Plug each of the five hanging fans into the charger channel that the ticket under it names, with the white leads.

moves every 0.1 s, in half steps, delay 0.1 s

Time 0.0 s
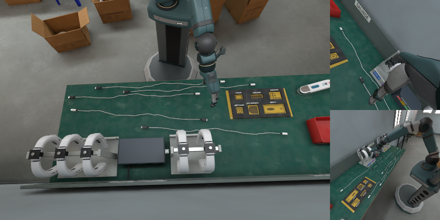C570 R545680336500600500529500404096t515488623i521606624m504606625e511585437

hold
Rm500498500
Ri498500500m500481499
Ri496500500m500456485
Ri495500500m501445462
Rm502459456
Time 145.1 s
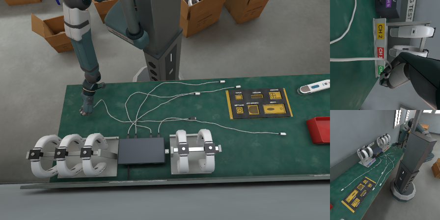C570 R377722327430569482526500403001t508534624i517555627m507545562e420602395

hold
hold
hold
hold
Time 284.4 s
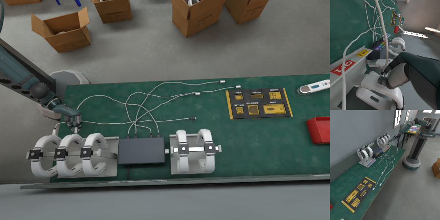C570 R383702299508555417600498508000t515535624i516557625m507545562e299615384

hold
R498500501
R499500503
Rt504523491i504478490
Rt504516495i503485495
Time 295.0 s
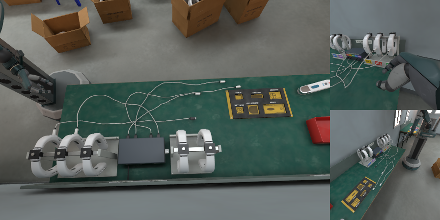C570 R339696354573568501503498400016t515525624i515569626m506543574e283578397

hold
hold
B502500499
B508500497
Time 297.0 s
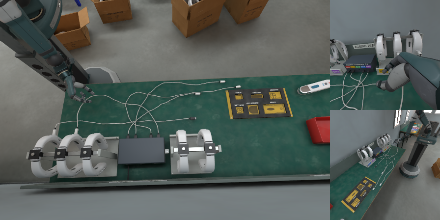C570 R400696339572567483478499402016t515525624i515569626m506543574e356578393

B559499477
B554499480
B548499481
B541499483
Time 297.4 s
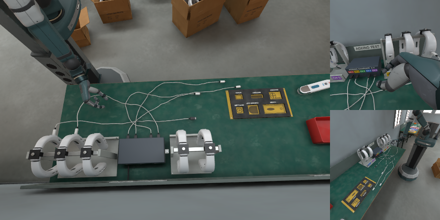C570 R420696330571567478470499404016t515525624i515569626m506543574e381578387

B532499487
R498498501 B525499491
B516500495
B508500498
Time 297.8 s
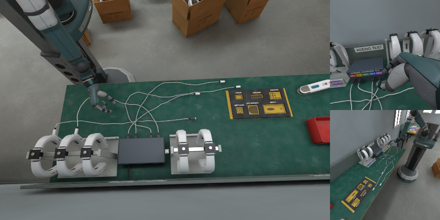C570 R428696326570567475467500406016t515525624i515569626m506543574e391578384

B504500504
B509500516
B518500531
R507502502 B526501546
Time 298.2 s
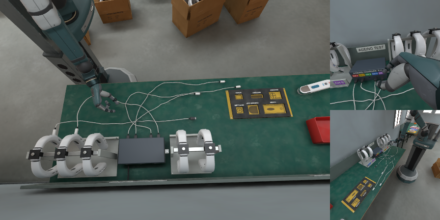C570 R434696328571567477470500405016t515525624i515569626m506543574e397578386

B532501559
R501500502 B537502568
B541503574
B543503577
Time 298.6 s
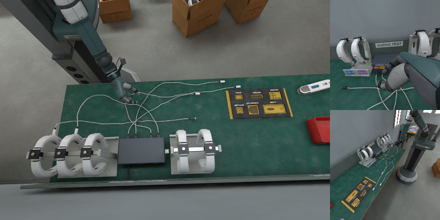C570 R468696344574567490487500401016t515525624i515569626m506543574e423578395

B543503576
R500500500500500500500 B541503574
B538503569
B534502559
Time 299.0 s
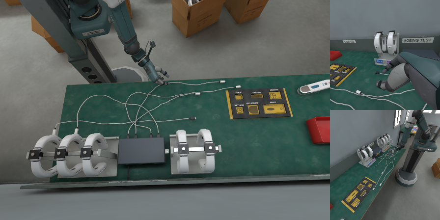C570 R505696371574567506509500400016t515525624i515569626m506543574e449578411

R498498501 B527501547
B520501535
R497498499 B512501521
hold
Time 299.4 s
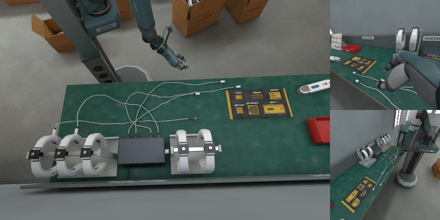C570 R523696391573567516522500402016t515525624i515569626m506543574e460578422

R497500497
hold
R500500500
hold
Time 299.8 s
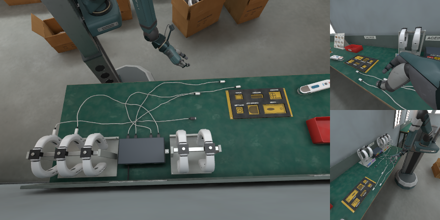C570 R523696391573567516522500402016t515525624i515569626m506543574e460578421

hold
hold
R501502456500508500500t500499500i500501500
R501506410500516500500
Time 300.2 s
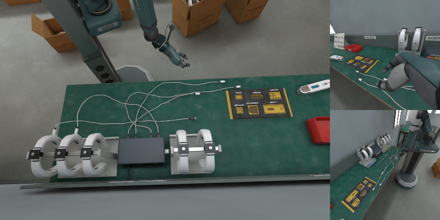C570 R524696391573567516522500402016t515525624i515569626m506543574e460578421

R501508389500518500500t500499500
R498506387500518500500t500499500
R497506388500518500500
R496506386500518500500
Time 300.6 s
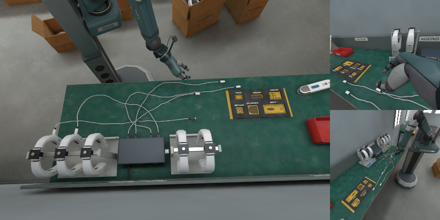C570 R524698368574567506508500400017t515524624i516569626m506543574e458583411

R497506384500516500500
R498510385500516500500
R497520390500514500500
R495536397500512500500
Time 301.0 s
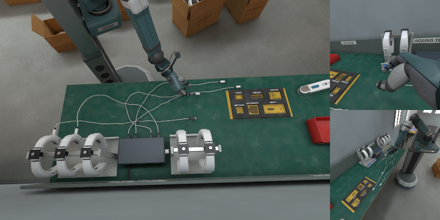C570 R525700344574567498497500400018t515524624i516570626m506543574e457590402

R495564416498510501500
R495586437498508501500
R497600457
R497602471500504500500
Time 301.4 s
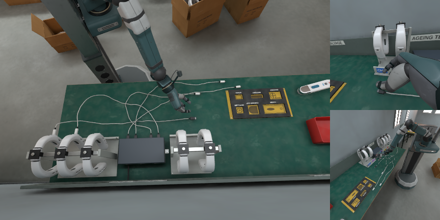C570 R524712329574567494491500400018t515524624i516570626m506543574e458602395

R499592484
R503578491
R507566496
R506554500
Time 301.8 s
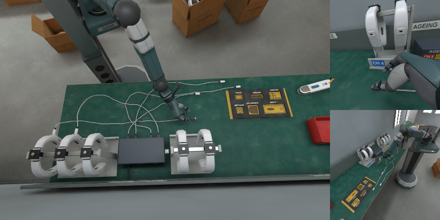C570 R525731325574567493490501401018t515524624i516570626m506543574e461620390

R503532501498500501500
hold
R500500500500500500500
R500500500
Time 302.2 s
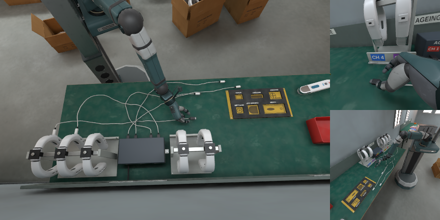C570 R526738325574567493490500400018t515524624i516570626m506543574e462628389

R502502499
R508508500
R515516500500498500500
R521520500
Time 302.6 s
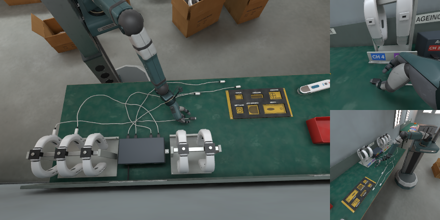C570 R528740324574567494491500400018t515524624i516570626m506543574e462630390

R521520500500498500500
R515518502500498500500
R511518501
R506514500
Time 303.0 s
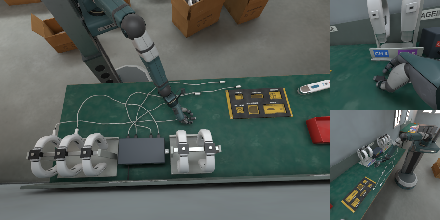C570 R531744324574567495492501400018t515524624i516570626m506543574e463636390

R502512499
hold
Ri499501500
Rt499505500i499496500
hold
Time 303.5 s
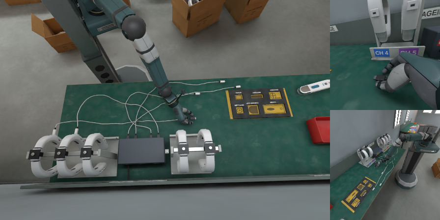C570 R531745324574567494492500400018t517524624i516569625m506543574e463637390

Ri499495500
Rt499505500i500494500
Ri500494500
Rt499504500i500493500
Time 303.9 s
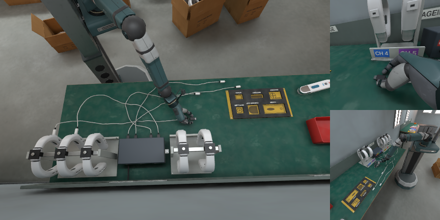C570 R531745324575566494492500400011t516529625i516566626m506543574e463637390

Rt499505500i500491499
Rt499505500i500490499
Rt499505500
Rt499507498i501489497
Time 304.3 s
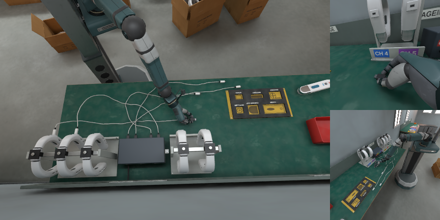C570 R531744324575566494492500400006t516532625i516562627m506543574e463637390

Rt500514495i502482493m500500497
Rt501520492i504477490
Rm500500497
Rt500521492i503478491m500500497
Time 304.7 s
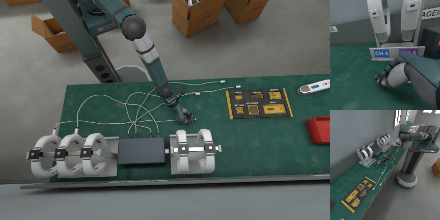C570 R531745324574566494492500400003t517534624i518560626m506543571e463637390

Ri501477491m500500497
R501508502
Rt501520493m500500497
hold
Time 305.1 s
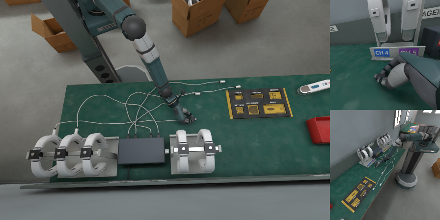C570 R532745324574566494492500400003t517534624i521561627m506543568e463637390

Ri497476490m500500497
R498504501
R498486501t501519493m500501497
R496468501
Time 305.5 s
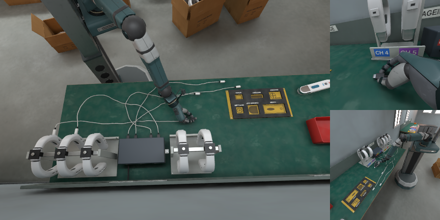C570 R532745324574567495492501400002t516535624i524560627m506543565e463635390

R492450500t506517495i495479492
R477452501498502501500t501503499i496497499m500501499
R449460499498506501500t502504499i497495498m500501500
R423474501500510500500t502498502i498502502m500499511
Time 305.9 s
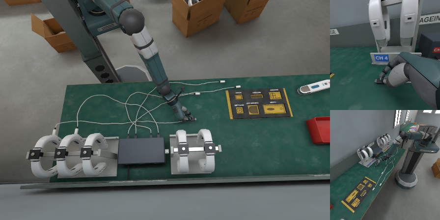C570 R528735324574567493491500400000t512542622i518549623m506545563e461624390

R410482501500512500500
R406486502500512500500t504500502i500501501
R406488502499512503500t503503501i500499500
R437492501501508502500t502501500i500498500
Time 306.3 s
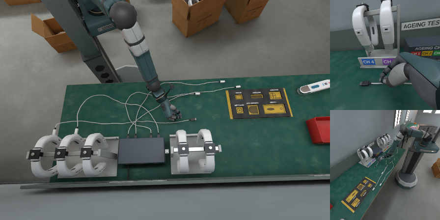C570 R509731324573567487482500402000t513540624i517552625m506543574e454616386

R477498499500504500500t502504499i501495499m500500498
Ri501494498m500500497
Rt502505499m500500497
Rm500500497
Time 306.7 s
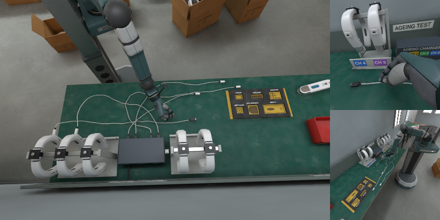C570 R503731324572567485480499402000t514540624i517551625m506544572e453615386

R508502500t502504499 B500500500
R540508494500494500500t502498499i500502500m499500500
R570514491500490500500t502489500i499512501m500500503
R584518488500490500500t501484500i498518500m500500505
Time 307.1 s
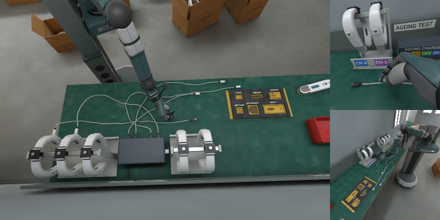C570 R509732324573567487483499402000t514539624i517552625m506544570e456619387

R582518489502490499500
R567524494502492499500t500492500
R548526500500494500500i500504500
R523518501
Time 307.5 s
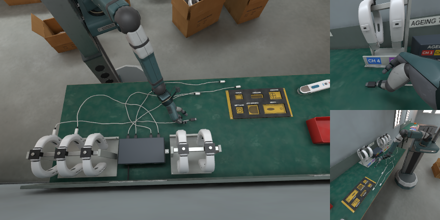C570 R525737322574567492489500401017t515524624i515569625m506544574e461628389

hold
hold
hold
R508508500
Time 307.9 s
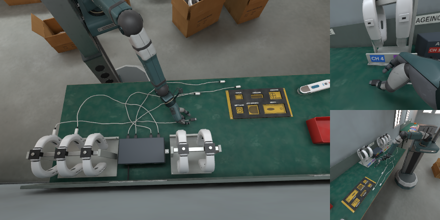C570 R527738322574567493490500401018t515524624i515570626m506544574e461629389

R517516501500498500500
R521522502
R519522500500498500500
R515518500500498500500
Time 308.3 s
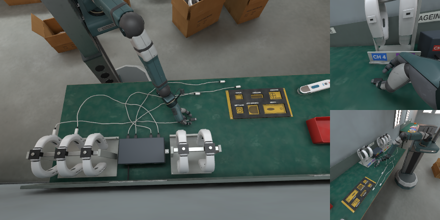C570 R530742322574567494491500400018t515524624i515570626m506544574e463634390

R509516501
R504514501
R503512501
hold
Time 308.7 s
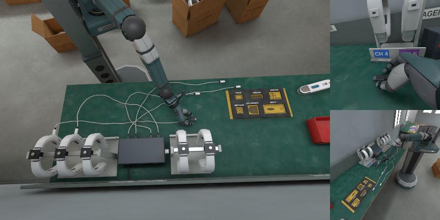C570 R532745322574567494492500400018t516524624i516569625m506544574e463637390

hold
R500508500t499506500i500495500
hold
hold
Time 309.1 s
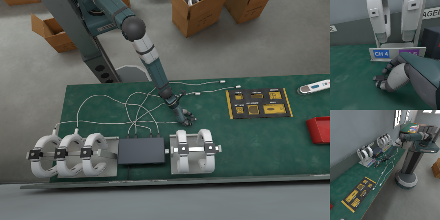C570 R532745322574567494492500400014t517527625i516568626m506544574e463638390

Rt499505500i500494500
R501508504t498505500
Ri500493500
Rt499505499i500492499
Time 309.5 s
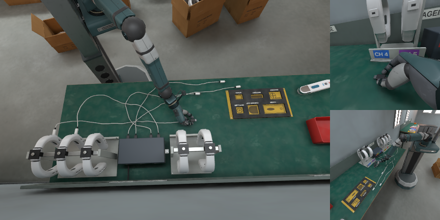C570 R532745322574567494492500400009t517531625i516565626m506544574e463638390

Rt498506499i500491499
Rt499502499i500495498
Rt500509497i501489496m500500498
Rt500516494i502482493m500500497
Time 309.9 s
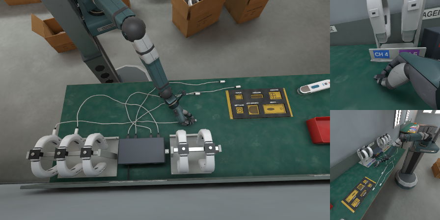C570 R532745322574567494492500400005t516532624i516561626m506544574e463638390

Rt501521493i503478492m500500497
Rt501520493m500500497
Rm500500497
Rm500500497
hold
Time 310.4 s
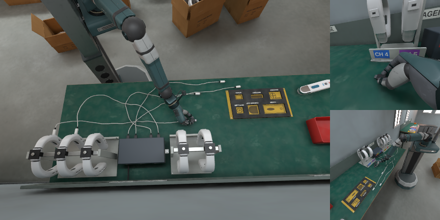C570 R532745322574567494492499400004t516533624i515560626m506544569e463638390

Rm500500497
R499508504
R499504504
R499500504m500500497
R499494504
R501488502500500500500
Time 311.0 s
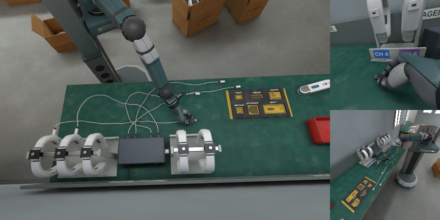C570 R532744322574567494492500400004t516533624i515560626m507544566e463637390

R502482499t501514496i503485495m500501498
R500482500t500509498i502490497
R500480500
R500480500t500510497
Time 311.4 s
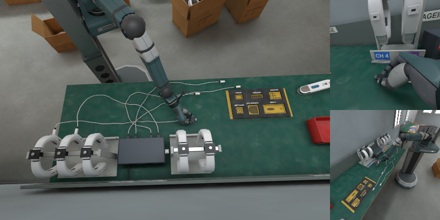C570 R532742322574567494492500400005t516533625i516560626m507545563e463634390

hold
R500496500
hold
hold
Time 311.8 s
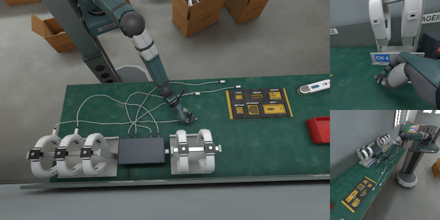C570 R532739322574567494492500400006t516532625i516560626m507545563e463632390

R495480506
R488460508
R473452508500502500500t501511497
R457456509500504500500t501510497
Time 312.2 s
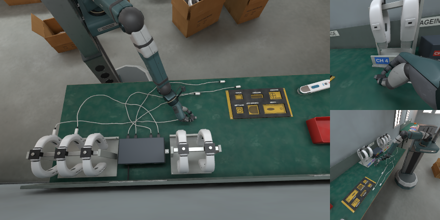C570 R529732324574567493491500400006t516532625i516560626m507545563e462624390

R435470506500508500500t501511497
R415484503500510500500t501513496i501487496
R406492502500512500500t502515495i502485495
R404494501500514500500t502517494i503484494
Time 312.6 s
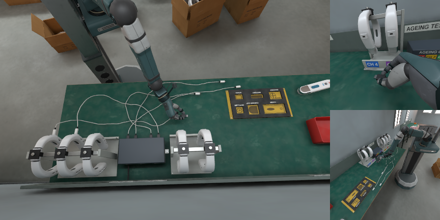C570 R515728324574567489485499401005t516533624i515560626m507545563e458616389

R403496499500514500500t502519493i503482493
R406496500500514500500t502520493i503480492
R406496500498514501500
R403494499498514501500
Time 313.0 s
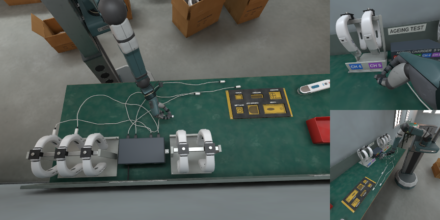C570 R492727324572567480474499403005t516533624i515560626m507545563e448610384

R403494499500516500500
R404494501500516500500t501517494i503483494
R404494501500516500500t501515495i503485495
R403496499500518500500t501513496i502487496
